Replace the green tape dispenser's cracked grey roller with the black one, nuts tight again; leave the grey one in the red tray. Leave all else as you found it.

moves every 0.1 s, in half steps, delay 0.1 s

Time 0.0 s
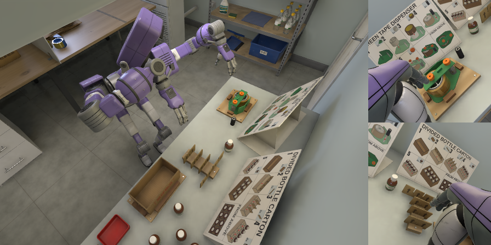C554 R488673391500600500564500423096t515488623i521606624m504606625r487607622e417638360 L554687483500600500436500577096t515512623i521394624m504394625r487393622e509690546

hold
B501502504
B502509514
B504518528
B506525540
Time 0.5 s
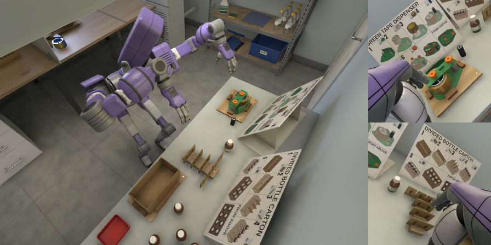C554 R494673395500600500567500426096t515488623i521606624m504606625r487607622e425638362 L556687489500600500433500574096t515512623i521394624m504394625r487393622e510690551

B508530548
B508531550
B507529547
B506524540
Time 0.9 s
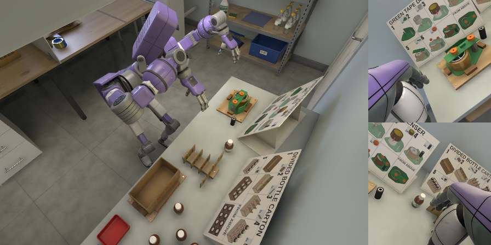C554 R516673414500600500576500436096t515488623i521606624m504606625r487607622e451638371 L564687516500600500423500564096t515512623i521394624m504394625r487393622e509690570

B504517528
B502508513
hold
hold
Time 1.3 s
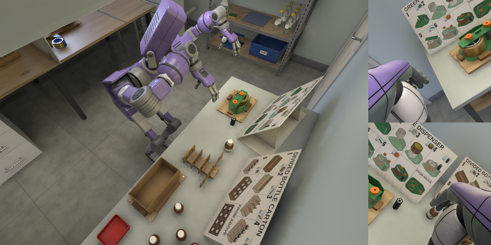C554 R523673422500600500580500440096t515488623i521606624m504606625r487607622e461638375 L566687526500600500420500560096t515512623i521394624m504394625r487393622e508690577

hold
hold
hold
hold
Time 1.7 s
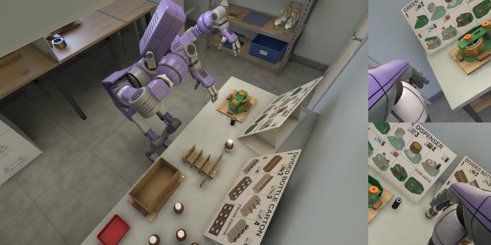C554 R523673421500600500580500440096t515488623i521606624m504606625r487607622e460638375 L566687525500600500420500560096t515512623i521394624m504394625r487393622e508690577

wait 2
Li501500500m501500500r500516501
Li502500500r500544493
Li502500500m502500500r502562465
Lr503547448
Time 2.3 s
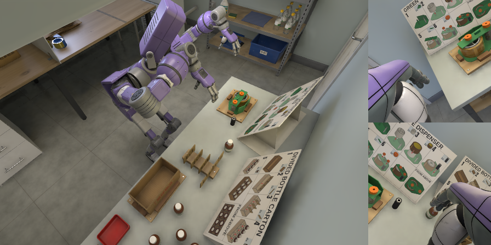C554 R523673421500600500580500440096t515488623i521606624m504606625r487607622e460638375 L566687525500600500420500560096t515512623i522395624m505394625r487426619e508690577

Lr502518458
Lr501503481
Lr500501493
R498500498 Lt500499500i500505501m500502500r500501496
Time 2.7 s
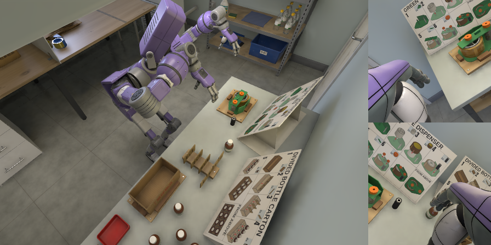C554 R523673421500600500580500440096t515488623i521606624m504606625r487607622e460638375 L566687525500600500420500560096t515512623i523394624m506394625r490460570e508690577

R479500480 L501494492t500493501i500510501m500507500
R456500453 L503488484t500489501i501514501m500512500
R436500431 L502484478t500485501i501512500m500512500
R429500425 L502484478t500487500i500511500m500512500
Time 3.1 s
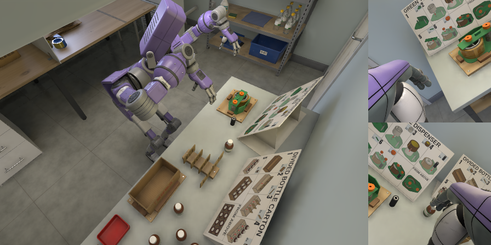C554 R517673415500600500580500440096t515488623i521606624m504606625r487607622e452640368 L566686523500600500420500560083t515503624i524407626m506403625r490460567e510688576

R423500422e402524449 L504484478t500488500i500511500m500512500
R424500420e394526455 L504486478t500487500i500512500m500512500
R425500423e397532464 L502486478t500487500i500511500m500512500
R427500423e395536472 L504484478t500490500i500505500m500511500
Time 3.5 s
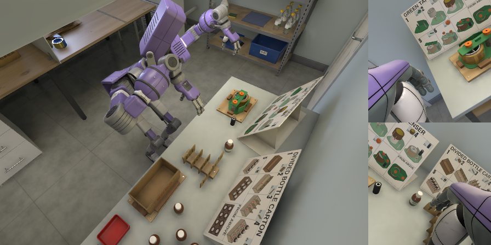C554 R501673399501600500580500440096t515488623i521606624m504606625r487607622e430647358 L567683519500600500420500560051t515487624i524422626m506418625r490460567e514685575

R426500421 L504484476t500498500i500504500m500505500
R425500423 L502486478t500498500m500503500
R425500423 L504486478t500493499i499506499m500504499r500500499
R427498423 L504484478t499500500i500501500m500501500
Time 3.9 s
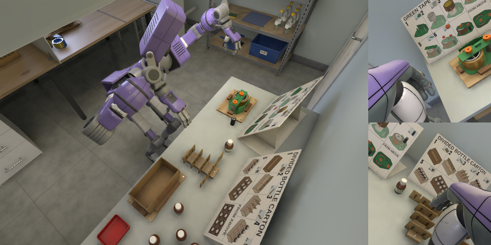C554 R486673382501600500580500440096t515488623i521606624m504606625r487607622e408656355 L568679514500600500420500560038t515481624i524427626m506426625r490460566e518681573

R426500421 L504484478t500500501i500499500
R427500423 L504484478t500502500
R436500431 L504484478
R447500445 L504486478
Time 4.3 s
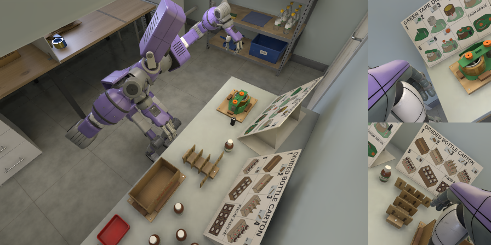C554 R470673366500600500580500440096t515488623i521606624m504606625r487607622e389665358 L569676510500600500420500560036t515479625i524428625m506427625r490460566e522678571

R468500465 L503490486
R486500487
hold
hold
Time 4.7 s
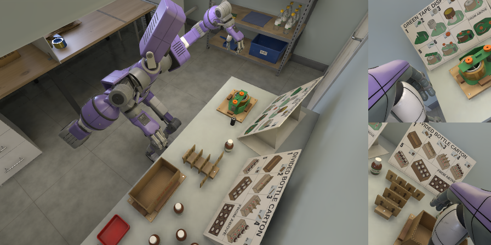C554 R465673360500600500580500440096t515488623i521606624m504606625r487607622e384667360 L569674507500600500420500560037t515479624i524427625m506427625r490460566e523676570

hold
hold
L500502500
L502504498
L502504498498498502500
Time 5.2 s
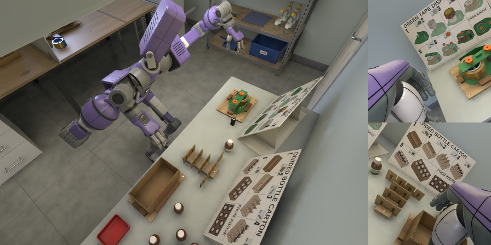C554 R465673360500600500580500440096t515488623i521606624m504606625r487607622e384667360 L569674507500600500420500560037t515479624i524427625m506427625r490460566e523676570

L504506499
L504508501495498503500
Re500500498 L504508499495498503500e502510498
L507510497495496503500e503512496
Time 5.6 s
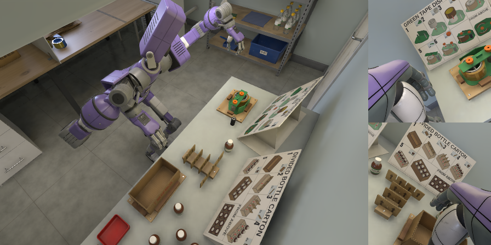C554 R465673360500600500580500440096t515488623i521606624m504606625r487607622e384667360 L570676507498600498420500559037t515479624i524427625m506427625r490460566e523677570

L507510495495496503500e503512494
L507514495495496505500e503512496
L507514493493496505500e503514496
L508518489493498505500e505516493
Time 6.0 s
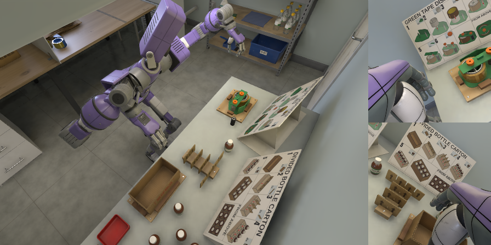C554 R465673360500600500580500440096t515488623i521606624m504606625r487607622e384667360 L571678506495600494418500557037t515479624i524427625m506427625r490460566e524680569

L509518487493498505500e508516491
L509518485493498505500e508514491
L510520481493498507500e510518490
L510520478493498507500e512520488
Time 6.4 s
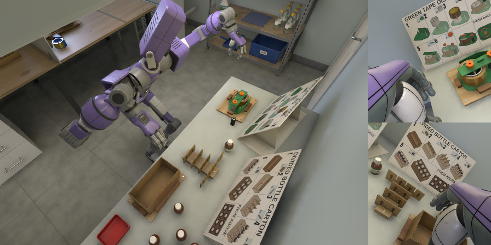C554 R465673360500600500580500440096t515488623i521606624m504606625r487607622e384667360 L573682503492599489417499556037t515479624i524427625m506427625r490460566e525684568

L509518473491498506500e513520486
L508518471491500506500e513518486
L509518465493502507500e515516485
L507518461493502505500e518514481
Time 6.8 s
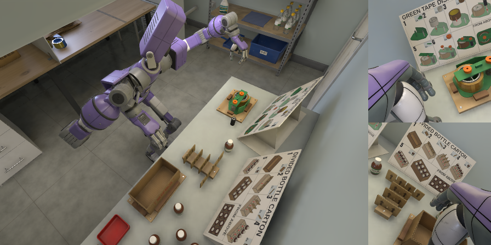C554 R465673360500600500580500440096t515488623i521606624m504606625r487607622e384667360 L575686497487598483417498556037t515479624i524427625m506427625r490460566e528687565

L506516456493502505500e521514477
L505516454493504505500e523512474
L503512450495504505500e526512470
L502510447495506503500e526506470
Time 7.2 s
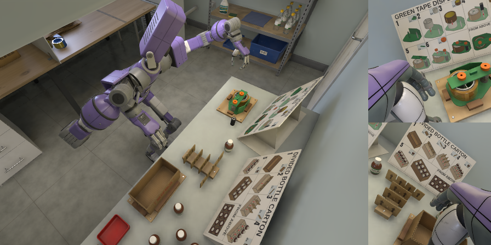C554 R465673360500600500580500440096t515488623i521606624m504606625r487607622e384667360 L576689488483596479418498558037t515479624i524427625m506427625r490460566e533689560

L500508445497506504500e526502470
L500506445498506502500e526496470
L498502445498506500500e526490468
L498500445500506500500e524490472
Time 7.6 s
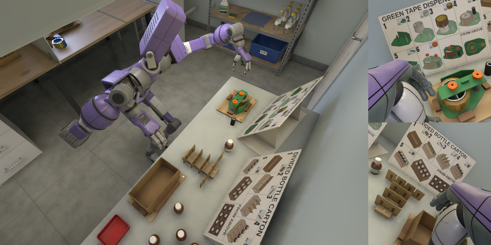C554 R465673360500600500580500440096t515488623i521606624m504606625r487607622e384667360 L576691476480596479421497561037t515479624i524427625m506427625r490460566e538688554

L496498446502506498500e524482472
L495498450503504496500e521478474
L494496454503504496500e519476475
L496494456503504494500e516474479
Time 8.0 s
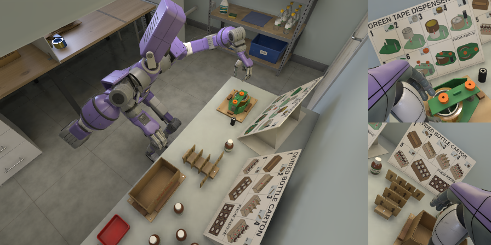C554 R465673360500600500580500440096t515488623i521606624m504606625r487607622e384667360 L575690465480596481423497564037t515479624i524427625m506427625r490460566e543684547

L497494461505504495500e517468477
L499494465507502493500e514466480
L500492469507502493500e511468484
L501492474505500493500e509466483
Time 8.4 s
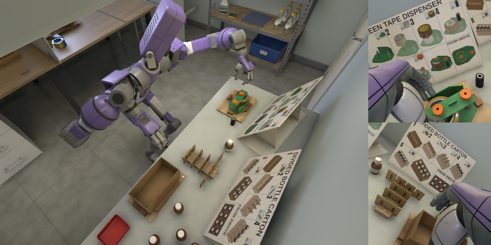C554 R465673360500600500580500440096t515488623i521606624m504606625r487607622e384667360 L575689457484598487425497566037t515479624i524427625m506427625r490460566e547677543

L502494478505500493500e507466487
L503492482508498491500e507466487
Re498496502 L503492486508498491500e506466491
Re495494503 L504492491508498491500e501468492
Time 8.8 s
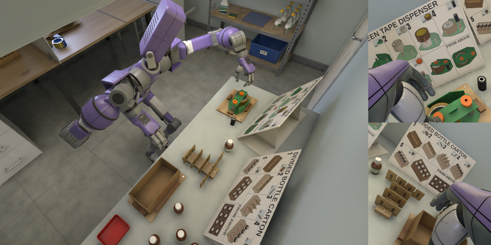C554 R465673360500600500580500440096t515488623i521606624m504606625r487607622e384667360 L576688453489599492424497565037t515479624i524427625m506427625r490460566e548671540

Re495496503 L505492495505498493500e499468496
L507494497505496493500e499474494
L509492498505496493500e499476494
L508492500505496493500e496472497
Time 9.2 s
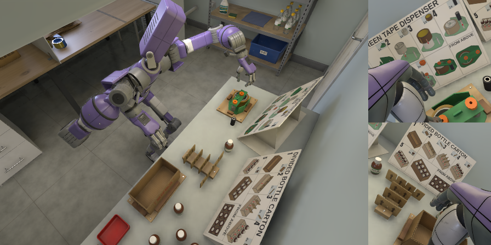C554 R465673360500600500580500440096t515488623i521606624m504606625r487607622e384666360 L577686452495600496423498563037t515479624i524427625m506427625r490460566e548665539

L508494501503496494500e496478499
L506494503503498494500e496482501
L506496501503498496500e498488498
L504496501503498496500e498490502
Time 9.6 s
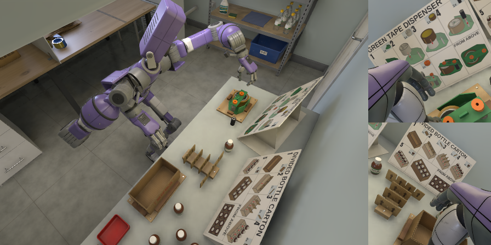C554 R465673360500600500580500440096t515488623i521606624m504606625r487607622e384666360 L579685453499600499421500562037t515479624i524427625m506427625r490460566e547661539

Le498492502
L502498500
hold
L500498500
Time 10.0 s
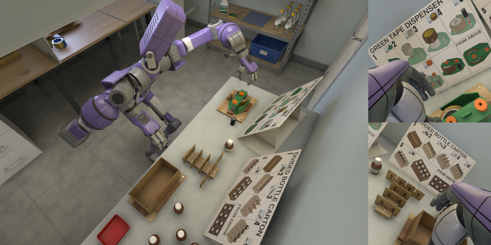C554 R465673360500600500580500440096t515488623i521606624m504606625r487607622e384666360 L579684453500600500421500561037t515479624i524427625m506427625r490460566e547659539

hold
hold
L487512483500532500500
L472524466500568500500
L464532454500592500500
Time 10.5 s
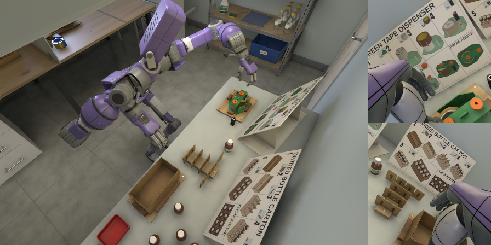C554 R465673360500600500580500440096t515488623i521606624m504606625r487607622e384666360 L577686450500600500436500577037t515479624i524427625m506427625r490460566e547661539

L461534450500602500500
L463532450500598500500e518514461
L466528455498586500500e519512455
L479518472498556500500e512508468
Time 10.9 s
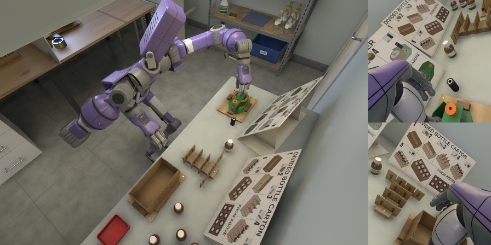C554 R465673360500600500580500440096t515488623i521606624m504606625r487607622e384666360 L569693439501600500500500600037t515479624i524427625m506427625r490460566e551665531

L492508490
R500500500
hold
L502504500
